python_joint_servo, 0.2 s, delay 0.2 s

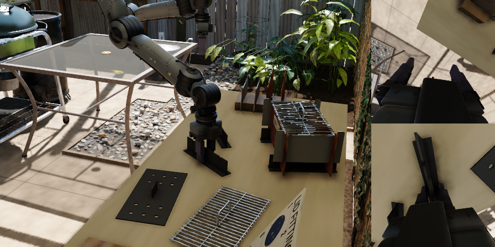R joints 21 11 35 47 9 -70 10, 442 -529 22, 0 0 -100, -82 -57 0, 30. L joints 7 -2 -18 99 0 -107 18, 450 111 217, 0 0 -100, 0 -100 0, 94. Torso joints 618. Base. Camera 377 -1719 661, 0 91 -40, 100 0 0
right.servo_j([0.361, 0.196, 0.616, 0.819, 0.153, -1.217, 0.181])
right.gripper.move(0.030)
left.servo_j([0.130, -0.042, -0.317, 1.732, 0.002, -1.869, 0.318])
left.gripper.move(0.094)
torso.move(0.618)
base.move(0.000, 0.000, 0.000)

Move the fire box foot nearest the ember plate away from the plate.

right.gripper.move(0.000)
